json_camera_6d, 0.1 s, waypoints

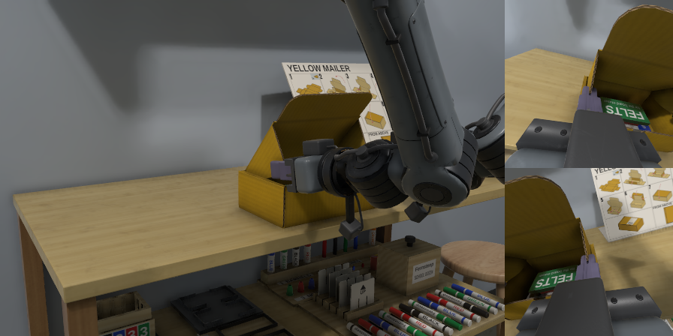R 205 -19 877, -51 -4 86, 86 -7 51, 2. L 46 2 778, -56 -3 83, 82 -15 55, 2. Base. Camera 254, 0 -98 -21
{"right": {"position": [0.205, -0.019, 0.877], "rotation": [-0.040, -0.997, -0.066, 0.858, -0.068, 0.509], "gripper": 0.002}, "left": {"position": [0.046, 0.002, 0.778], "rotation": [-0.105, -0.989, -0.103, 0.820, -0.145, 0.554], "gripper": 0.002}, "base": [0.000, 0.000, 0.000]}

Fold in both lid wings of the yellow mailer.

{"right": {"position": [0.205, -0.019, 0.877], "rotation": [-0.041, -0.997, -0.063, 0.859, -0.067, 0.508], "gripper": 0.000}, "left": {"position": [0.046, 0.002, 0.778], "rotation": [-0.113, -0.988, -0.105, 0.820, -0.152, 0.552], "gripper": 0.025}, "base": [0.000, 0.001, 0.000]}
